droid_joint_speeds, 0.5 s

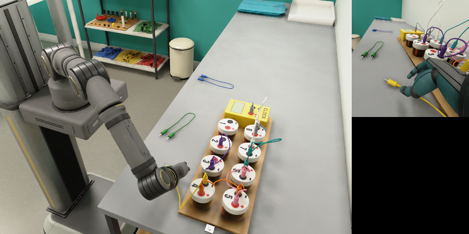R joints 32 71 4 59 41 79 -83, 492 -92 39, -44 40 -80, 67 74 0, 13, tips 13 21 104, 13 58 105, 5 36 62. Torso joints 581. Base. Camera 723 -615 730, -30 71 -63, 92 38 -1

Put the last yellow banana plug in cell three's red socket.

[0.01, 0.06, 0.03, 0.11, 0.02, -0.09, -0.08, 0.83, 0.000, 0.000, 0.000, 0.000, 0.000, 0.000, 0.000, 0.000, 0.000, 0.000, 0.000, 0.000, 0.000]
